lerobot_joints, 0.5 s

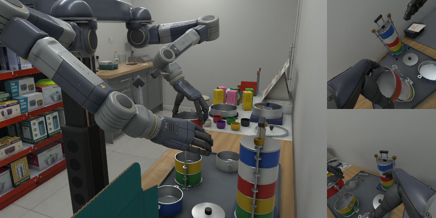R joints 76 99 -130 94 12 35 117, 447 -258 287, -8 71 -70, 98 20 9, 96, tips 15 -17 120, 21 112 122, 4 112 123, -12 112 118, -29 110 99. L joints 12 94 -112 118 46 -78 110, 380 -7 265, -1 0 -100, -99 14 1, 96, tips 15 13 122, 21 -103 125, 4 -100 125, -13 -96 122, -28 -94 107. Torso joints 781. Base. Camera 660 -882 575, -38 88 -29, 92 39 -2
{"right_j1.pos": 76.1, "right_j2.pos": 98.8, "right_j3.pos": -130.3, "right_j4.pos": 93.7, "right_j5.pos": 11.6, "right_j6.pos": 35.0, "right_j7.pos": 116.9, "right_grip.pos": 100, "right_thumb_x.pos": 14.9, "right_thumb_y.pos": -17.2, "right_thumb_z.pos": 120.4, "right_index_x.pos": 20.9, "right_index_y.pos": 111.6, "right_index_z.pos": 121.6, "right_middle_x.pos": 3.6, "right_middle_y.pos": 111.9, "right_middle_z.pos": 122.5, "right_ring_x.pos": -12.5, "right_ring_y.pos": 112.3, "right_ring_z.pos": 118.5, "right_little_x.pos": -28.5, "right_little_y.pos": 109.5, "right_little_z.pos": 98.8, "left_j1.pos": 11.5, "left_j2.pos": 94.0, "left_j3.pos": -111.8, "left_j4.pos": 117.8, "left_j5.pos": 46.1, "left_j6.pos": -78.2, "left_j7.pos": 109.5, "left_grip.pos": 100, "left_thumb_x.pos": 15.3, "left_thumb_y.pos": 13.0, "left_thumb_z.pos": 122.3, "left_index_x.pos": 20.8, "left_index_y.pos": -103.0, "left_index_z.pos": 125.1, "left_middle_x.pos": 4.0, "left_middle_y.pos": -99.7, "left_middle_z.pos": 125.4, "left_ring_x.pos": -12.8, "left_ring_y.pos": -95.8, "left_ring_z.pos": 121.7, "left_little_x.pos": -27.6, "left_little_y.pos": -94.4, "left_little_z.pos": 107.3, "t1.pos": 780.6, "forward.pos": 0.0, "left.pos": 0.0, "turn_left.pos": 0.0}

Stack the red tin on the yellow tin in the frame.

{"right_j1.pos": 76.2, "right_j2.pos": 98.6, "right_j3.pos": -130.3, "right_j4.pos": 93.6, "right_j5.pos": 11.5, "right_j6.pos": 34.9, "right_j7.pos": 116.8, "right_grip.pos": 100, "right_thumb_x.pos": 14.9, "right_thumb_y.pos": -17.4, "right_thumb_z.pos": 119.8, "right_index_x.pos": 20.9, "right_index_y.pos": 111.5, "right_index_z.pos": 121.6, "right_middle_x.pos": 3.7, "right_middle_y.pos": 111.2, "right_middle_z.pos": 121.9, "right_ring_x.pos": -12.4, "right_ring_y.pos": 112.1, "right_ring_z.pos": 118.5, "right_little_x.pos": -28.5, "right_little_y.pos": 109.6, "right_little_z.pos": 98.9, "left_j1.pos": 8.4, "left_j2.pos": 81.3, "left_j3.pos": -125.3, "left_j4.pos": 108.7, "left_j5.pos": 30.2, "left_j6.pos": -72.5, "left_j7.pos": 116.3, "left_grip.pos": 88, "left_thumb_x.pos": 13.2, "left_thumb_y.pos": -8.0, "left_thumb_z.pos": 125.3, "left_index_x.pos": 20.3, "left_index_y.pos": -85.1, "left_index_z.pos": 129.0, "left_middle_x.pos": 4.5, "left_middle_y.pos": -85.5, "left_middle_z.pos": 125.3, "left_ring_x.pos": -11.8, "left_ring_y.pos": -89.9, "left_ring_z.pos": 122.7, "left_little_x.pos": -27.9, "left_little_y.pos": -95.9, "left_little_z.pos": 106.2, "t1.pos": 782.0, "forward.pos": 0.1, "left.pos": 0.0, "turn_left.pos": 0.0}
